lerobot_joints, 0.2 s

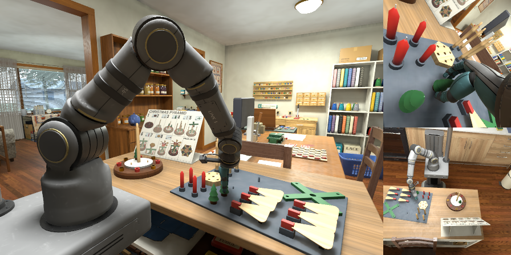R joints 68 38 37 113 32 21 -93, 454 -168 883, 0 0 -100, 92 39 0, 40, tips 13 13 104, 20 66 106, 5 65 106. Torso joints 578. Base. Camera -141 -425 1190, 82 54 -16, 55 -83 0
{"j1.pos": 68.3, "j2.pos": 38.0, "j3.pos": 36.6, "j4.pos": 112.7, "j5.pos": 32.2, "j6.pos": 21.2, "j7.pos": -93.2, "grip.pos": 49, "thumb_x.pos": 12.7, "thumb_y.pos": 13.2, "thumb_z.pos": 104.4, "index_x.pos": 20.0, "index_y.pos": 65.5, "index_z.pos": 105.8, "middle_x.pos": 5.1, "middle_y.pos": 65.2, "middle_z.pos": 105.6, "t1.pos": 578.5, "forward.pos": 0.0, "left.pos": 0.0, "turn_left.pos": 0.0}

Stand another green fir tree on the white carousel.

{"j1.pos": 68.2, "j2.pos": 38.9, "j3.pos": 36.6, "j4.pos": 112.6, "j5.pos": 32.1, "j6.pos": 20.4, "j7.pos": -93.6, "grip.pos": 49, "thumb_x.pos": 12.8, "thumb_y.pos": 12.9, "thumb_z.pos": 104.4, "index_x.pos": 20.0, "index_y.pos": 65.7, "index_z.pos": 105.8, "middle_x.pos": 5.1, "middle_y.pos": 65.3, "middle_z.pos": 105.5, "t1.pos": 578.5, "forward.pos": 0.0, "left.pos": -0.1, "turn_left.pos": 0.0}
